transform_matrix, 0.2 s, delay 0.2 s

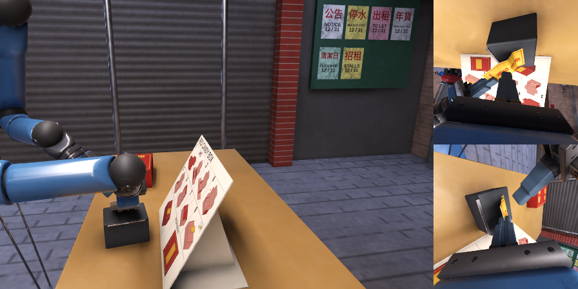R 429 73 141, -32 72 -62, -25 57 78, 0. L 370 106 150, 71 -2 -71, 2 100 0, 0. Base. Camera 722 -685 502, -6 96 -26, 100 6 1
right matrix: -0.914 -0.252 -0.319 0.429 -0.406 0.569 0.715 0.073 0.001 0.783 -0.622 0.141; gripper: 0.000
left matrix: -0.708 0.022 0.706 0.370 0.015 1.000 -0.016 0.106 -0.706 0.000 -0.708 0.150; gripper: 0.000
base: 0.000 0.000 0.000

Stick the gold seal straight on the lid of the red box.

right matrix: -0.914 -0.211 -0.346 0.425 -0.405 0.482 0.777 0.081 0.002 0.850 -0.526 0.181
left matrix: -0.708 0.022 0.706 0.370 0.015 1.000 -0.016 0.107 -0.706 -0.001 -0.708 0.150
